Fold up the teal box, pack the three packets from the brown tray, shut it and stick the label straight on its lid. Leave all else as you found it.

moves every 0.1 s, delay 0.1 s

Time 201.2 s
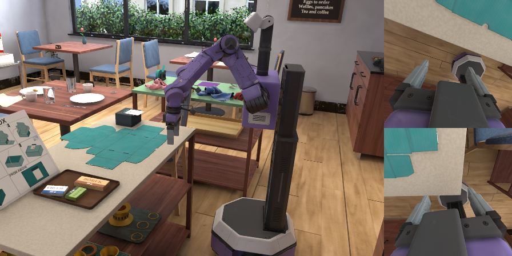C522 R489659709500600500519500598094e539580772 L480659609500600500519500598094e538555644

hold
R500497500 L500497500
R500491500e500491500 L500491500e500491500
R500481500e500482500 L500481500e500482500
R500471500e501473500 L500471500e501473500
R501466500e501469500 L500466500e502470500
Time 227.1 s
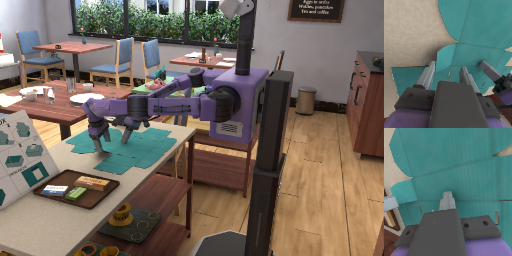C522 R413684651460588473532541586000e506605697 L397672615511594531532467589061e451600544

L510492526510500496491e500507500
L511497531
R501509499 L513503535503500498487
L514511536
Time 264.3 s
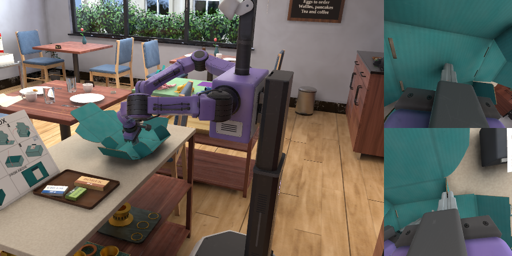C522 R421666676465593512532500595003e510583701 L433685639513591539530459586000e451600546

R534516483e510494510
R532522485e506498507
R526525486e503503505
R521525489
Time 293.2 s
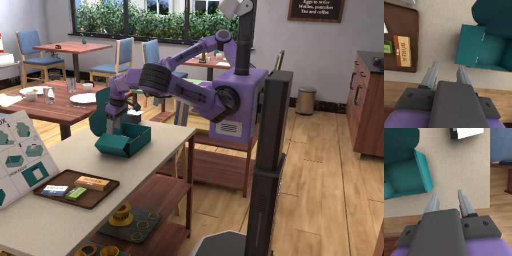C522 R454641688478597501535507594048e540557714 L416642588482597515536492593048e469566511

hold
hold
R492503490500500499460 L493508507505501494528
R482505479499500498460 L486517517512502487500
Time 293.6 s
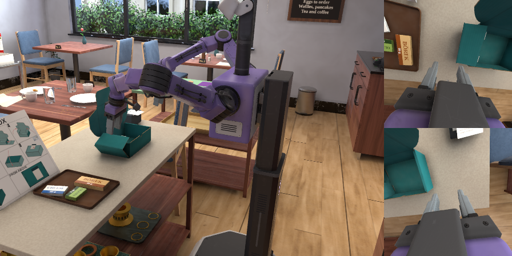C522 R455642688478598501535507594048e540557714 L416642587483597515536492593048e469566511

R468508464499499496460 L476528528519503479500
R457511452499499495488e445508466 L469534534524503475500
R450514443499498494500e438516458 L470537534524503476500
R447518440498498493500e436525453 L477536531522502480500
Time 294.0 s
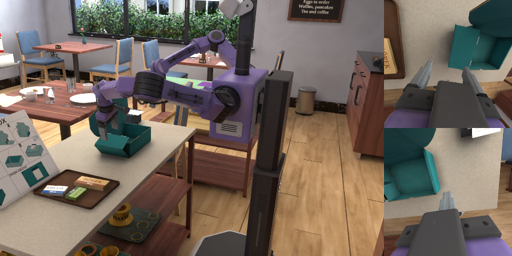C522 R446644677482598501534506594000e530558708 L409650595503594533534468588076e463573515

R448528444497498492500e436538451 L487533525518501486500
R450540452496499491500e439552451 L495531519514500491500
R458556465496499491500e448562456 L500530515511500494500
R467568477496500492500e459568462 L502529512509500496500
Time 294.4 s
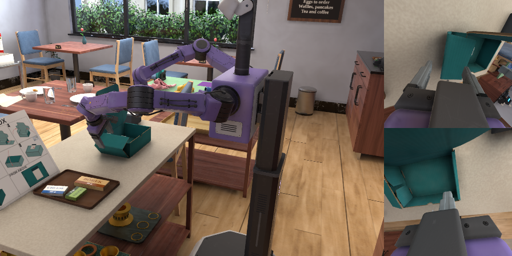C522 R430653660492600498533504594000e510567692 L404660602518585550529447580076e456586523

R480572488e472563474 L502521508
R490569495e483551482
R497556499e490538490 L501503502
R500543501500500501500
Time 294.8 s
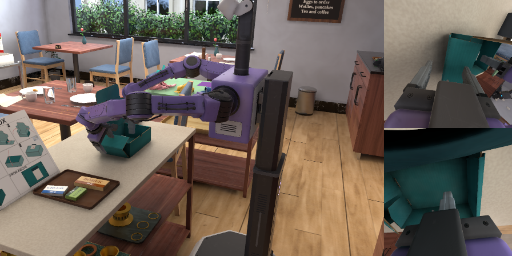C522 R424674655499600495533505594000e500587681 L405667605520581555527441576076e454592524

R500532501
R500526501
R500518501
hold
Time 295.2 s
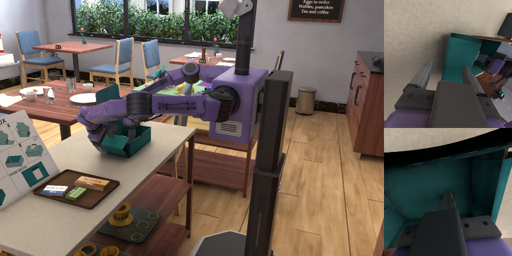C522 R424685655498600495533505594000e498595679 L405667605520581556528441576076e454592524

hold
hold
hold
hold
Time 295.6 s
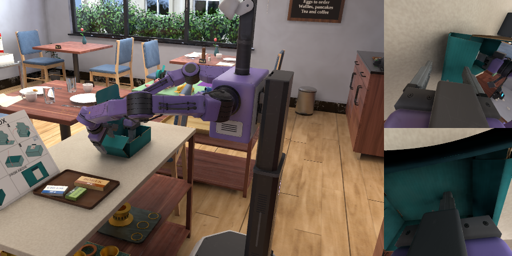C522 R424685655498600495533505594000e498596679 L405666605520581556528441576076e454592524

hold
L498501501
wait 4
L503500508
L506499515499500501490
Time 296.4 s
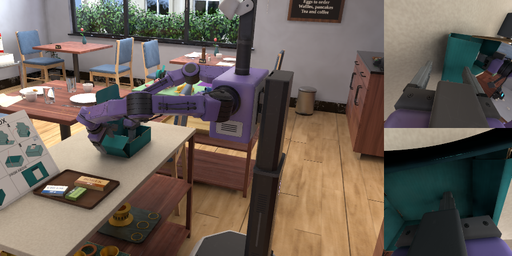C522 R424685655498600495533505594000e498596679 L405667605520581556528441576076e454592525

L509499522498500501500
L510499525496500502485
L511500528491500503500
L511501529486500505495e497482531
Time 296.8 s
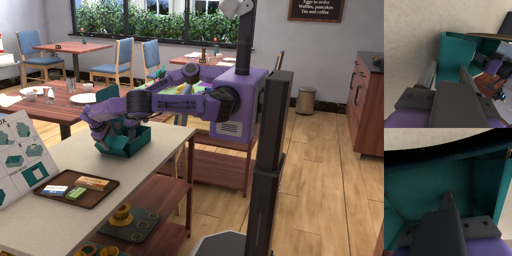C522 R424685655498600495533505594000e498596679 L407666610519582554528443577059e454591527

L512508530481500507500e497481541
L511516529478500509495
L508523522474499513500
L504528514473498518500
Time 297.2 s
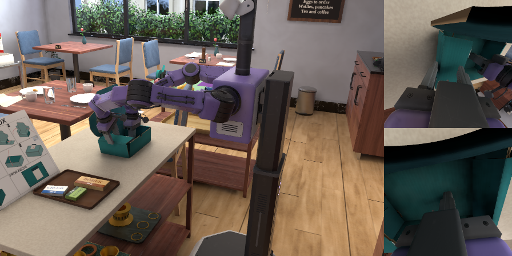C522 R424685655497600496533505594000e498596679 L410664618514591539531459586048e453584538

L497519507478497525500
L495516501486496529494
L494517498494497531500e516466529
L494518498501498530492
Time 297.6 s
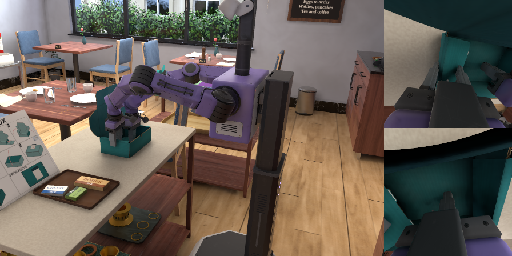C522 R424685655498600495533505594000e498596679 L410672621493599513534490594044e455575554

L494518495504499529500
L495517495505500526490
L495513492502501519488
L497509492500501512483
